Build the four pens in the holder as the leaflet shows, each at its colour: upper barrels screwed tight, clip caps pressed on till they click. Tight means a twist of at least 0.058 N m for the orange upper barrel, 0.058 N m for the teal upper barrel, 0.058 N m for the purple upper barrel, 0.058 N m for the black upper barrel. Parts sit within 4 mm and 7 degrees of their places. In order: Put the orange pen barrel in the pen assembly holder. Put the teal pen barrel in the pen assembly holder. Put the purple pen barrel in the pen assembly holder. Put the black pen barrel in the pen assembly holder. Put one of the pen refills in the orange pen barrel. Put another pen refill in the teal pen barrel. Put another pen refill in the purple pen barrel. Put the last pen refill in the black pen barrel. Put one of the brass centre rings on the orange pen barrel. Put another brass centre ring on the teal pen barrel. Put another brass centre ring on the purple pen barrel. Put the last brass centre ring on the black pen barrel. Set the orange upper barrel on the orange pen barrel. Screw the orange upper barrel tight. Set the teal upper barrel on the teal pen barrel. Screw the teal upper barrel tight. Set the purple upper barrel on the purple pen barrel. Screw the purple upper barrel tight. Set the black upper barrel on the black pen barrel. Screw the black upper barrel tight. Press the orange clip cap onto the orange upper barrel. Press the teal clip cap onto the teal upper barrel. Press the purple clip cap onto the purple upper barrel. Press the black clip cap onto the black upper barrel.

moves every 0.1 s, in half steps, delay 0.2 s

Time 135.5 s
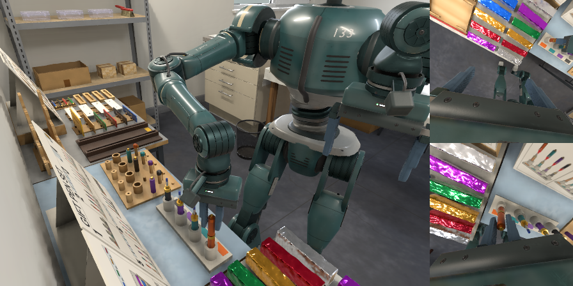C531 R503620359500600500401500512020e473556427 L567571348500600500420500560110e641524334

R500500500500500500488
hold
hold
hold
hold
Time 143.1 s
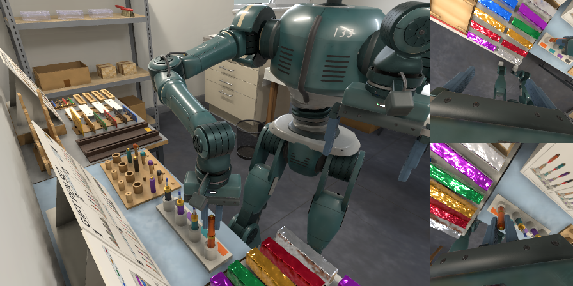C531 R503620359499600500402499521015e473556427 L567571348500600500420500560110e641524334

R500500500498610500500e504518501
R500500500498608500500
R500500500498610498500
R498500500498612498500
R500500498498610500500
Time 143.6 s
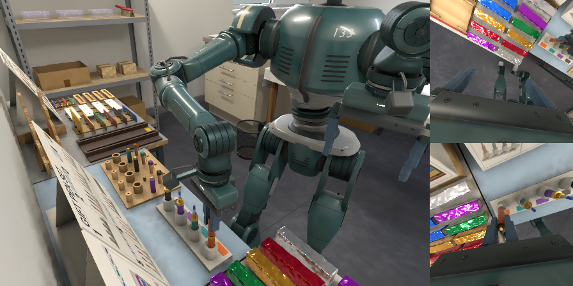C531 R503620359499600500469500595015e474560428 L567571348500600500420500560110e641524334

R500500498500610500500
R500500498498612500500
R500500500498612500500
R500500500498612500500
R500500500498610500500
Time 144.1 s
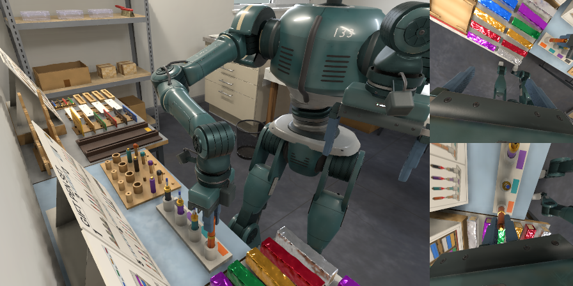C531 R503620359500600500567500574015e475563428 L567571348500600500420500560110e641524334

R500500500498610500500
R500500498500610500500e508520503
R500500498500610500500
R500500500498612502500
R500500500498612502500
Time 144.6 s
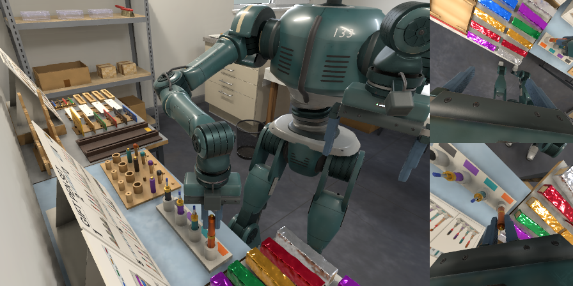C531 R503620359500600500598500480015e476568429 L567571348500600500420500560110e641524334

R498500500500610500500
R498500500500612500500
R500500500498612500500e514526502
R500500500498612500500
R500500500500612500500
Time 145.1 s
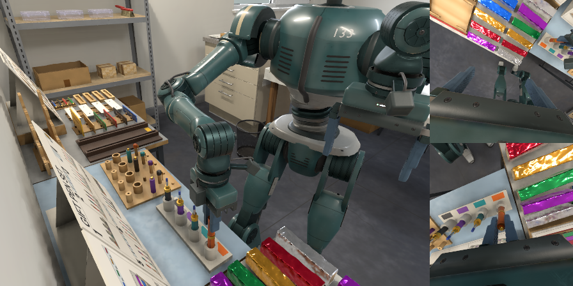C531 R503620359499600500531500405015e479574430 L567571348500600500420500560110e641524334

R500500500500614500500
R500500500498614500500
R500500500498604500500
R502500498498566500500
hold
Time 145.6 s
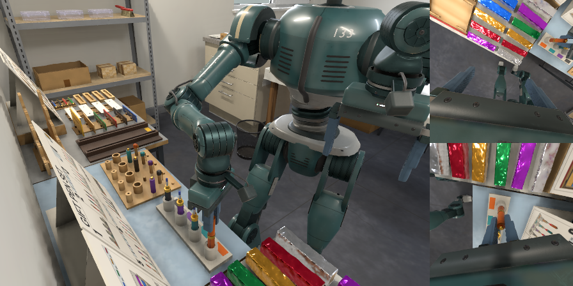C531 R502620359499600500436500424015e483579430 L567570348500600500420500560110e641524334

R502500498498504500500
hold
R502500498498498500500
R502500498498486500500
R502498498500474500500
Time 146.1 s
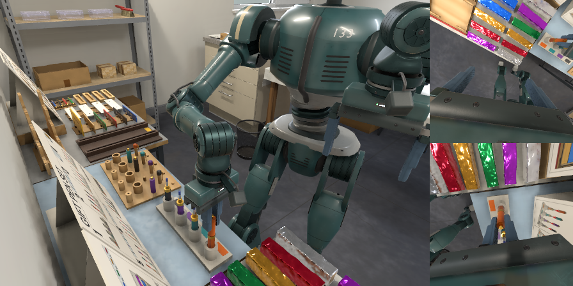C531 R503620359499600500428499431015e483580430 L567571348500600500420500560110e641524334

R502490498500480500500
R502482498
R500486498498498498500
hold
hold
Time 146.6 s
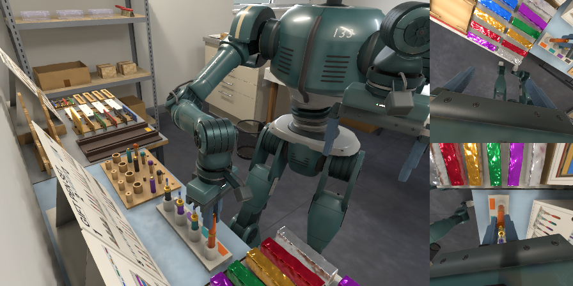C531 R503618359499600500437499422015e483578429 L567571348500600500420500560110e641524334

hold
hold
R500510498
R500518498
R502514500
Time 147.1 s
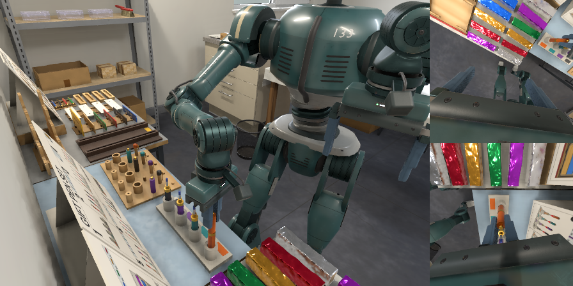C531 R503618359499600500437500422015e483578429 L567570348500600500420500560110e641524334

hold
hold
R500500498
hold
hold
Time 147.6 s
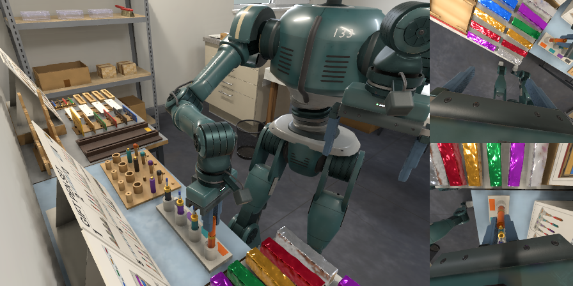C531 R503620359499600500437499422015e483579430 L567571348500600500420500560110e641524334

R500500498498500500515
R500500498498500500513
R500500500
R500500502
hold
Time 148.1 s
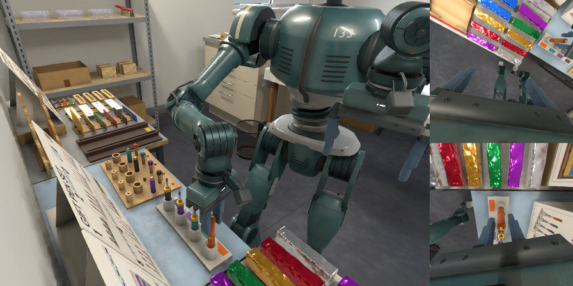C531 R503620359499600499438499422028e483579430 L567571348500600500420500560110e641524334

hold
hold
hold
R500478500
R498454502500498500500
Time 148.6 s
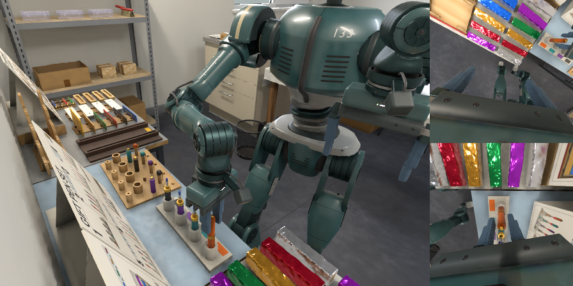C531 R503620359499600499437499422028e483579430 L567571348500600500420500560110e641524334

R487434516500486500500
R474432536502466500500e448448520
R458452556502434500500e417420547
R447482574502406500500e413420573
R442502584502392500500
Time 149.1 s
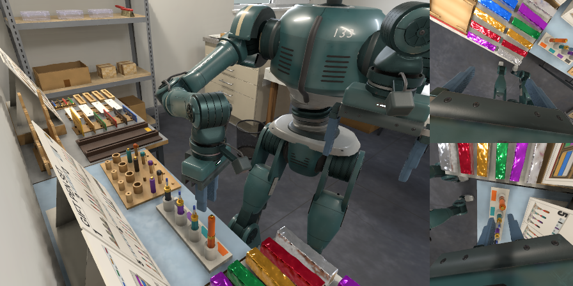C531 R498606366499600499461499408028e472567434 L567571348500600500420500560110e641524334

R440510583502390498500
R442516582502392498500
R442518582502390500500
R442518584502388500500
R440518581502390500500
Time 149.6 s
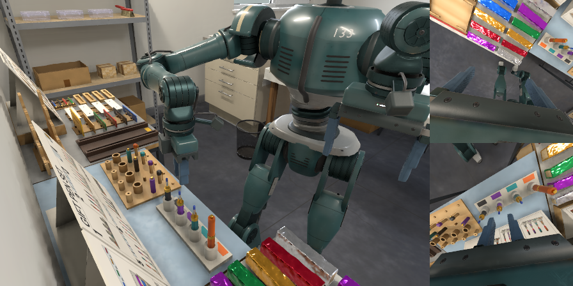C531 R481608389499600500559500419028e457560459 L567571348500600500420500560110e641524334

R440518581502390500500
R442518582500388500500
R442516582500388500500
R440516579502392500500
R441518577502392500500
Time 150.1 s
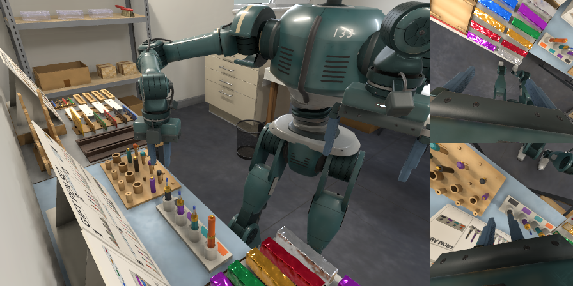C531 R465613411500600499600501510028e454555485 L567571348500600500420500560110e641524334

R443518576500394500500
R445516576500396500500
R445516576502396500500
R443516576502394500500
R445518574500394500500
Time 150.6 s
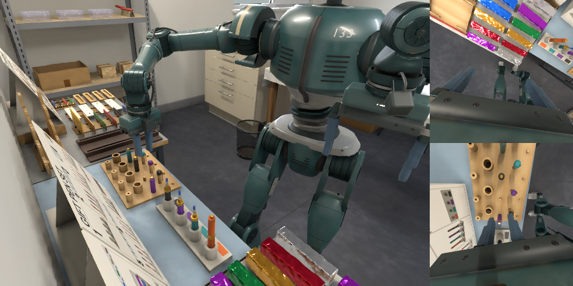C531 R449617432500600500546500589028e458549505 L567571348500600500420500560110e641524334

R445520574500394500500
R447522574502396500500
R451524565502414500500
R458526556500438500500
R471526542500464500500
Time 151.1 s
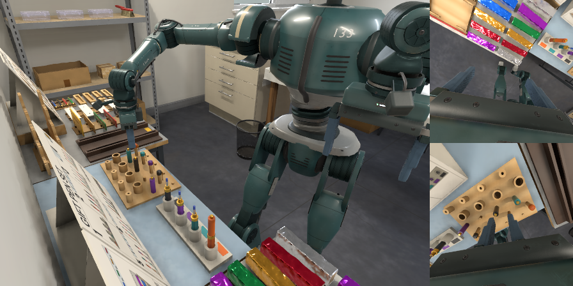C531 R434623451500600500456500590028e463544516 L567571348500600500420500560110e641524334

R482526525
R490520512
R497514504
R500506500500500502500
hold
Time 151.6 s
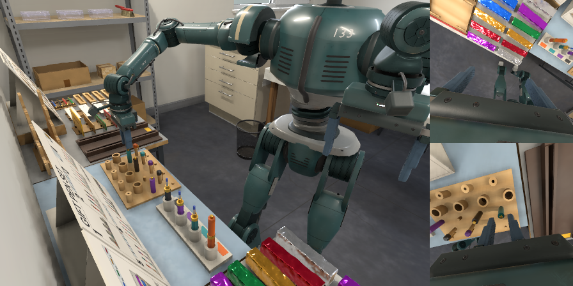C531 R429629458500600500443500582028e463544517 L567571348500600500420500560110e641524334

hold
R500502498
R500514498
R502530500
R500542500
R500544500
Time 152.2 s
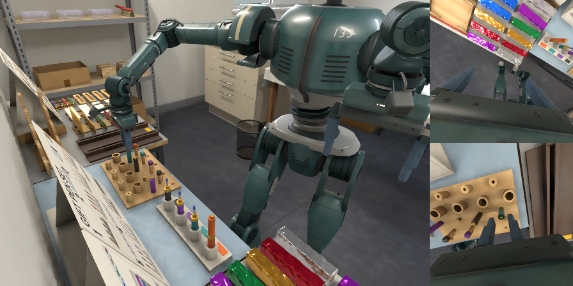C531 R429631457500600500443500582028e463545516 L567571348500600500420500560110e641524334

R500532500
R500518502
R500506500
hold
R500500500500498500472
